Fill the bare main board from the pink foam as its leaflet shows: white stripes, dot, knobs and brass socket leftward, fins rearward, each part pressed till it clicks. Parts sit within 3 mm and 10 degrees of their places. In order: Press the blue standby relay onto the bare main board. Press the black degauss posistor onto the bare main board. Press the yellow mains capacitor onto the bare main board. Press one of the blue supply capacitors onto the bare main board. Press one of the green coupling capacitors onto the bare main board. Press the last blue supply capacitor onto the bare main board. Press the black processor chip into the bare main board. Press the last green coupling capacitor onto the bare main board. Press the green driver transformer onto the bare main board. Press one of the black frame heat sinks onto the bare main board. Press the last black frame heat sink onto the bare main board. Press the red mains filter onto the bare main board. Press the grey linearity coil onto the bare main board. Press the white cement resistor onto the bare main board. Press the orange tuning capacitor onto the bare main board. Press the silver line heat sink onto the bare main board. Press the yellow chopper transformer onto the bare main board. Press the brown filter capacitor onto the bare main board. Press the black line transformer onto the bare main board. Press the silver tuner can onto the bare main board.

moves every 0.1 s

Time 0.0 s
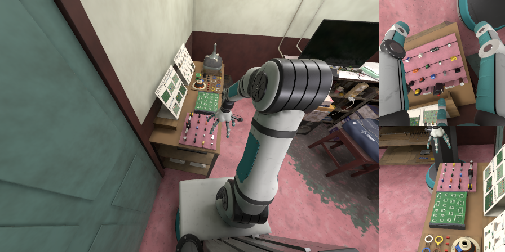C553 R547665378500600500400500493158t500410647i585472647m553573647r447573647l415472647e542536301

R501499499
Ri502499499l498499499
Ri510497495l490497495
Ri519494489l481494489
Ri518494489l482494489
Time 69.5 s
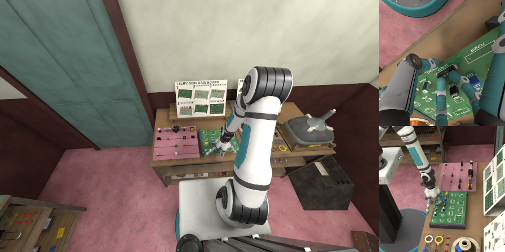C553 R552711356500600502493498600026t500477647i612464629m514516645r487516645l393465635e548551323

R500499497i501500500m499503502r500503502
R500492497m499504503r499504503l496499497
R500492498m500503502l496499496
Rm501500500r500500501
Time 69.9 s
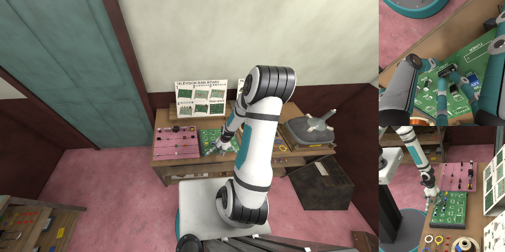C553 R552708355500600500493500600031t500477647i613464629m513520648r486520648l390464632e547550321

Rm500499499r500499499l497499497
hold
hold
R498498499
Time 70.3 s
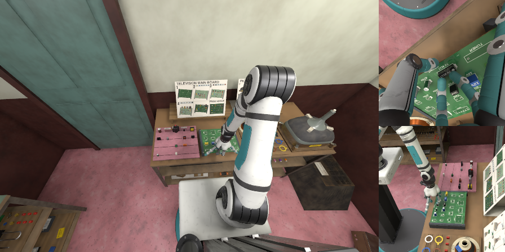C553 R552708355500600500493500600029t500477647i613464629m513519647r486518647l389464631e547550321

R492496499
R479494498
R466494498
R454496498
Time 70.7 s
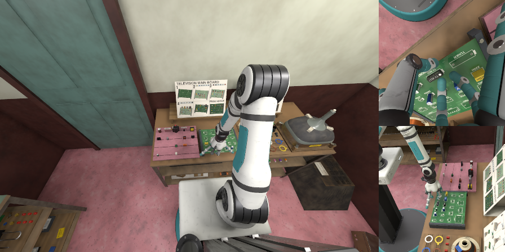C553 R541706355501600500493500600029t500477647i613464629m513519647r486519647l389464631e542548320

R448498497
R445499497
R445500497
R445500497
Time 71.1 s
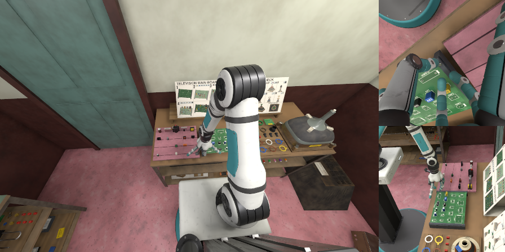C553 R521706354501600500493500600029t500477647i613464629m513519647r486519647l389464631e528548319

R445499497
R445499497
R445499497
R445499497
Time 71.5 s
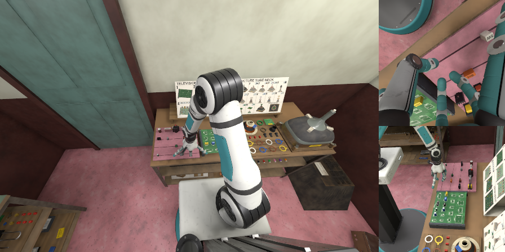C553 R497706353501600501493500600029t500477647i613464629m513519647r486519647l389464631e514550316

R445500497
R445500497
R445499497
R446499497
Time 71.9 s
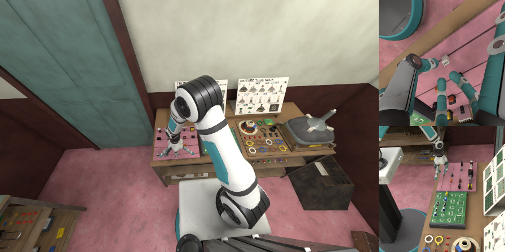C553 R471706352501600500493500600029t500477647i613464629m513519647r486519647l389464631e502554313

R446499497
R446499497
R447500497
R452503497
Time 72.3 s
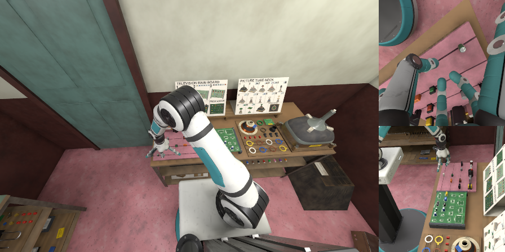C553 R450706351501600500493500600029t500477647i613464629m513519647r486519647l389464631e491559311

R460507498
R474511499
R487514499
R496511499
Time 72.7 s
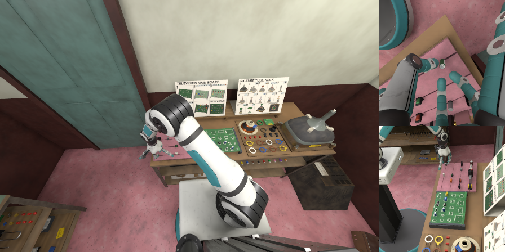C553 R438711351501600500493500600029t500477647i613464629m513519647r486519647l389464631e484566311

R500505499
R501501499500500501500
hold
hold
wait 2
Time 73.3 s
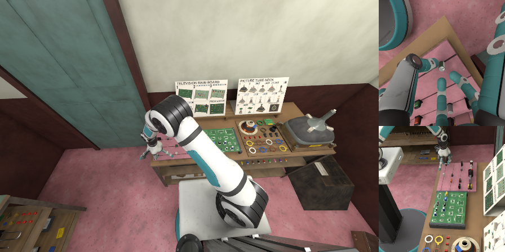C553 R438713350500600500493500600029t500477647i613464629m513519647r486519647l389464631e484568311

hold
R502498499
hold
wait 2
R500504499t500504500m498497500r502497500
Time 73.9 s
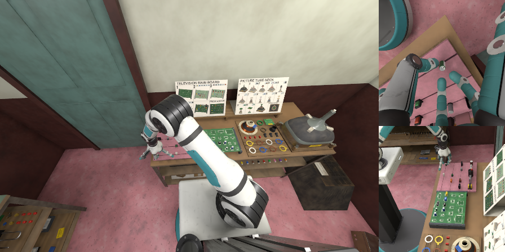C553 R438713350500600500493500600029t500477647i613464629m513519647r486519647l389464631e484567311

R500509498t500505500m497496500r503496500
R500509498t500505500m497496500r503496500
R501507499t500505500m497495500r503496500
Rt500505500m497495500r503496500
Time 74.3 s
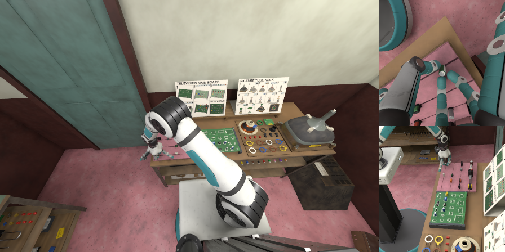C553 R438717350500600500493500600019t500483647i613464629m510514647r489515647l389464631e482570312

Rt500505500m497495500r503496500
Rt500505500m497495500r503495500
Rt500505500m497495500r504495500
Rt500500499m500499499r504495499
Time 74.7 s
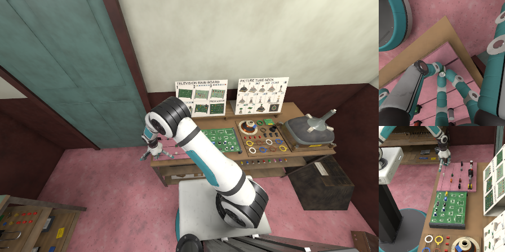C553 R438717350500600500493500600010t500487648i613464629m508511648r492510648l389464631e482570312

Rt500506496m496495496r503496497l499499499
R501500499t500516490i497501502m491488491r508490491l501500501
Rt500524484i494502505m486482486r511485486l504501504
Rt500519488i494502505m489485489r510487490l507503506
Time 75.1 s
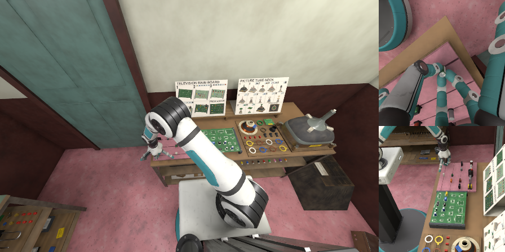C553 R438717350500600500493500600007t500489646i610465632m507510647r493509646l390464631e482570312

R501496499i494502505l507502506
R501491500t500518489i494502505r509488491l506502505
R503482500i494502505l506502505
R508474501i494502504m490484489r510487490
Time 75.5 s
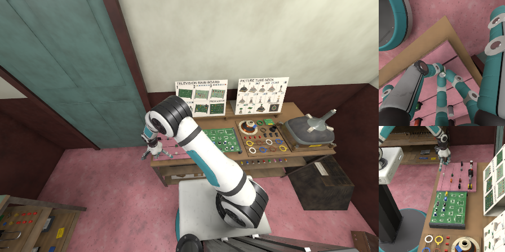C553 R438713350500600500493500600007t500489646i603467637m507510647r493509646l397467638e484568311

R521469503t500519488i493502504
R533469505i494502504
R544474507t500520487i493502504m489483488r511486489
R551482508t500522485i494502503m488481486r512484488
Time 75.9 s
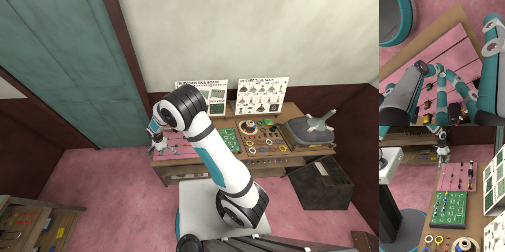C553 R450701353500600500493500600007t500489646i596469642m507510647r493509646l400468640e494556310

R554490508t500523484i496501502m487480485r512483487
R554496508t500524483i497501501m486479484r513483486
R554499509i497501501
R554499509
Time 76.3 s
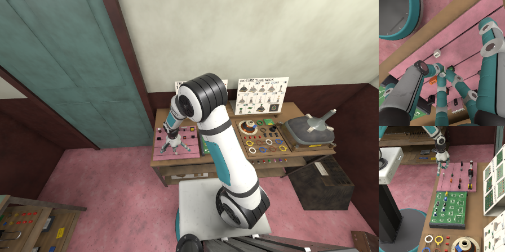C553 R470699356499600500493500600006t500489646i591471644m507510647r493509646l400468640e505550312

R554499509
R555499509
R555499509
R554499509
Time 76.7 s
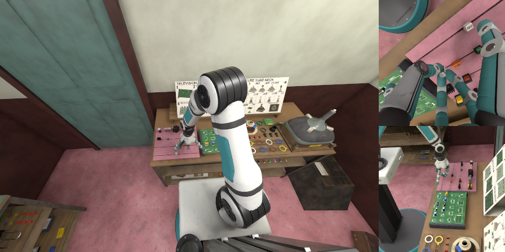C553 R496699360499600500493500600006t500489646i589471645m507510647r493509646l400468640e517548315

R554499508
R554499508
R554499509
R554499509
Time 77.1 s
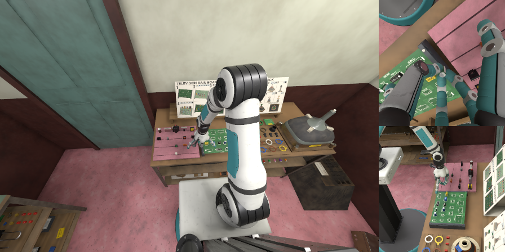C553 R516699364499600500493500600006t500489646i589471645m507510647r493509646l400468640e529547317

R554499509
R554500509
R554500509
R554499509
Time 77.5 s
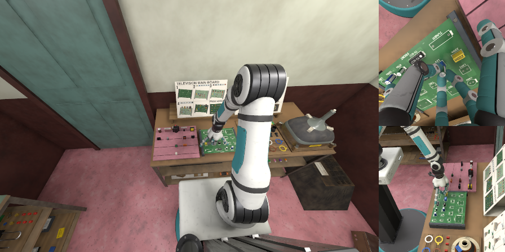C553 R541699368499600500493500600006t500489646i589471645m507510647r493509646l400468640e541547319

R554499509
R554499509m487479484
R552501509
R548503508
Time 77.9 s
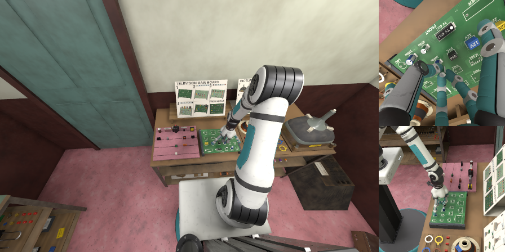C553 R564699372499600500493500600006t500489646i589471645m507510647r493509646l400468640e552550320

R537509506
R525515504
R513519502
R505518500
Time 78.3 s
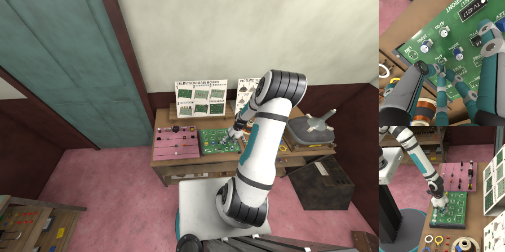C553 R575705374499600500493500600006t500489646i589471645m507510647r493509646l400468640e559555324

R501512499
R500506499
hold
R499500499m487478483
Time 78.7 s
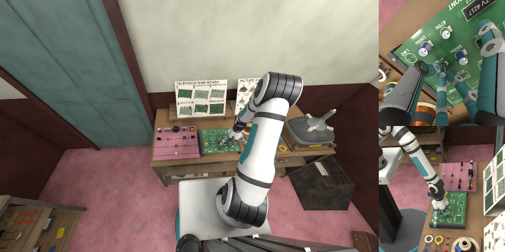C553 R576709374500600500493500600006t500489646i589471645m507510647r493509646l400468640e560558326

hold
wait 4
R500500499
hold
hold
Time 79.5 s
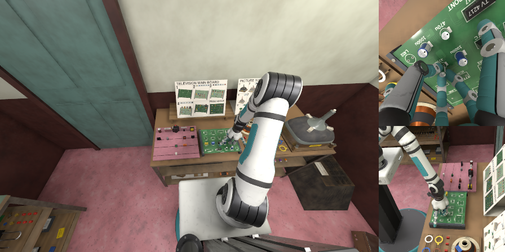C553 R575709374500600500493500600006t500489646i589471645m507510647r494509646l400468640e560558327

hold
R499500499500499500500
R499501499500498500500
R499502499
R500504499
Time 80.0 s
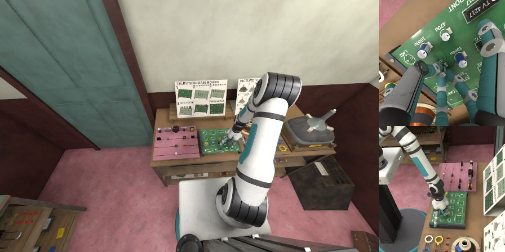C553 R575710374500600500491500600006t500489646i589471645m507510647r494509646l400468640e560558327

R500505499
R500505499
R500506499
R500507499
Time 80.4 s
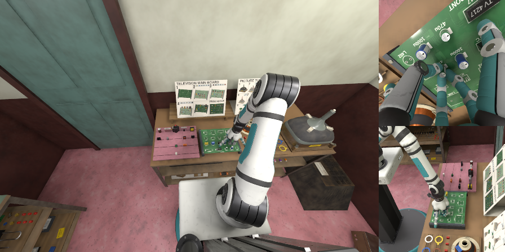C553 R575711375500600500491500600006t500489646i589471645m507509647r494508646l400468640e560559328

R500507499
Rt500525482m486481484r513483485
R500502498
R500498498
R500497499
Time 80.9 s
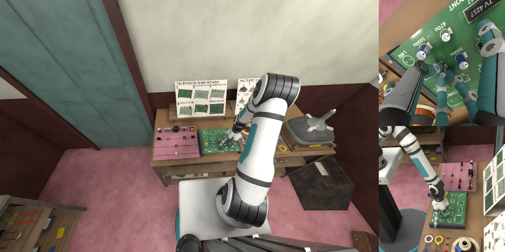C553 R575711374500600500491500600006t500489646i589471645m507510647r494509646l400468640e560559328

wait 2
R500497499t500513492m493489493r507491493
Rt500499500m500499500r500499500
R500496499m500501500r500501500
R500496499
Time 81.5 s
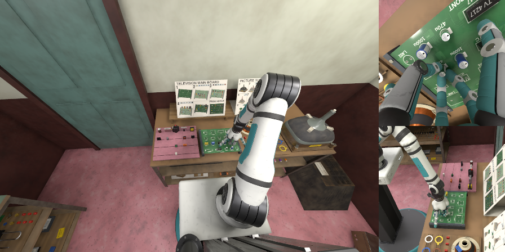C553 R575711374500600500491500600009t500487647i589471645m507511648r493509647l400468640e560559327

R500495499t500500499m500500499r500500499
R499492499m500500499r500500499
R497487499t500496499i502499499m503503499r497503499l499500499
R493484499t500491500i511496494m506507499r495508500l493498495
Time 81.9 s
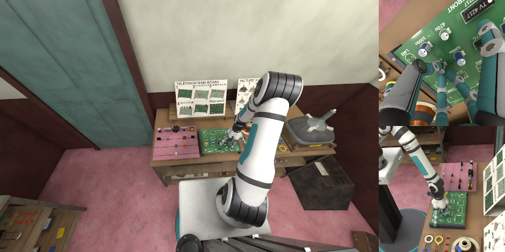C553 R574707374500600500491500600012t500486646i589471645m508512647r492511646l400468640e559556325

R481486499t500490500i513496492m506508499r494509500
R468491498i516495490m504506500l491497493
R457495498i514495490l493498494
R450498497i511496492m501501501r499501501l495498495
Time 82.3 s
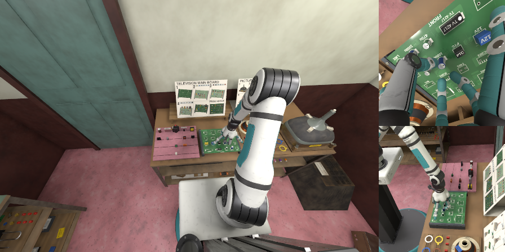C553 R565703374500600500491500600030t500477646i604467636m513519646r486519646l392465634e552553324

R446499497l496499496
R446499497i503499497l496499496
R447499497500501501500l498499498
R447499497i501500499l498499498
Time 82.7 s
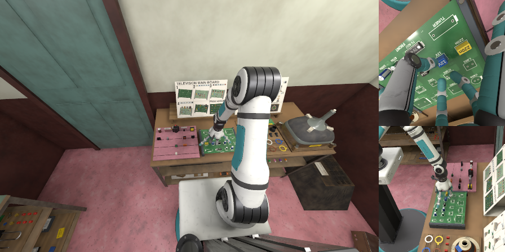C553 R542703373501600500491500600032t500476646i611464630m514520647r486519647l391465632e539551324

R447499498l498499498
R446499498i502499498l496499496
R447500497i503499497
R447500497
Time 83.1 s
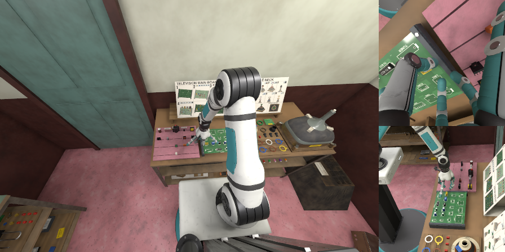C553 R516703372501600500492500600032t500476646i611464631m514520647r486519647l391465633e527552323

R447499497l498499498
R447499498500501501500
R447501497
R447503498l496499496
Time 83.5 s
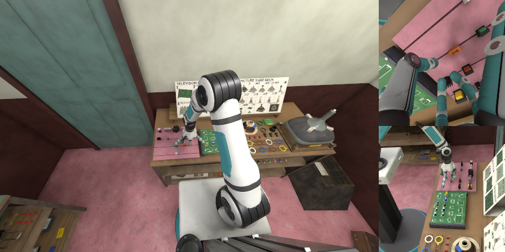C553 R493703371500600500493500600032t500476646i611464631m514520647r486519647l391465633e515554322

R449509498
R453515497
R464518497l498499498
R476517498
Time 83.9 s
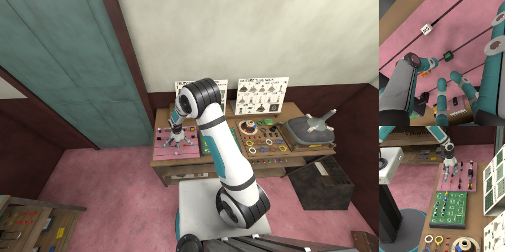C553 R474709370501600500493500600032t500476646i611464631m514520647r486519647l391465632e504562323

R488512499
R496506500l496499496
hold
hold
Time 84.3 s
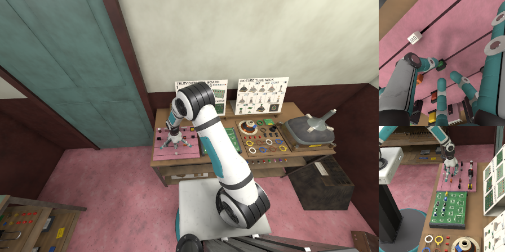C553 R470713371500600500493500600032t500476646i611464631m514520647r486519647l391465632e501565324

R501499499l498499498
hold
hold
Rl496499496
R502499499
hold
Rl498499498
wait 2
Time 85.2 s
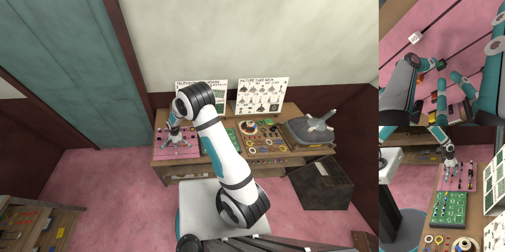C553 R471713370500600500493500600032t500476646i611464631m514520647r486519647l391465633e501565324

R501504499t500502501m498497500r502497500l496499496
R500509498500501500500t500504501m497495500r503496500
R500510498m497495500r503495500
R501507499t500506500m496495500r504495500
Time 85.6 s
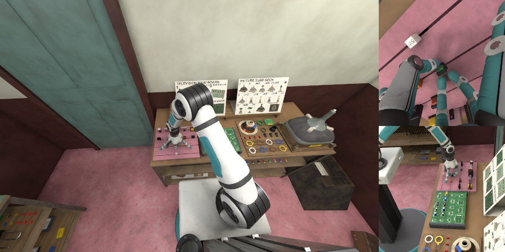C553 R470717370500600500494500600023t500480647i611464631m511515647r489516647l390465632e500567325

R501504500t500506500m496495500r504495500
Rt500506499m496495499r504495499
Rt500506499m496495499r504495499
Rt500502499m499498499r501498499
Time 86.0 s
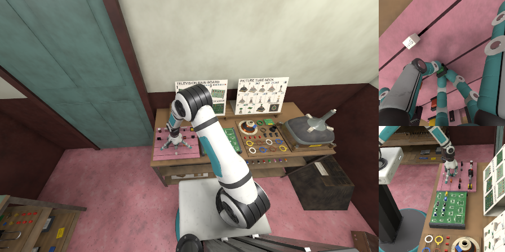C553 R470718370500600500494500600014t500484647i611464631m509512647r491512647l390465632e500568326

Rt500511493i500500499m494492494r506492494l498499498
Rt500520487i497501502m489485488r511485488l501500501
Rt500525482i495502505m487481484r513481484l504501503
Ri495502504m488482486r512481486l506502505
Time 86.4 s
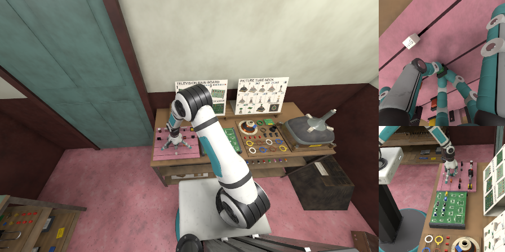C553 R470718370500600500494500600010t500486646i605466636m507510646r493511646l393465635e500568326

R501498499i496501503l506502505
R501495499t500523484i496501503l506502505
R503491500i494502504l504501503
R510483501
